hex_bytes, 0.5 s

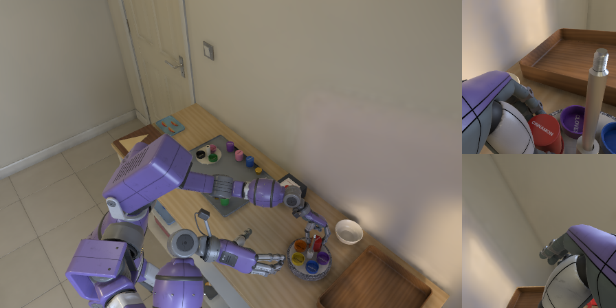R 71 808 487, 66 49 57, 67 -4 -74, 96, tips 15 -12 123, 21 106 124, 4 106 125, -13 107 122. L 327 1246 773, 0 91 -41, -100 0 1, 41, tips 16 -17 125, 24 -73 125, 7 -72 125, -11 -43 56. Base. Camera 1324, -1 69 72, 100 2 0

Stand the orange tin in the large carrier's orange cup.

80080080080080080000080080080080080080080080080080080080077785D54784B7FE74F41A7F38A580080072E80080172B80180E815855800800800
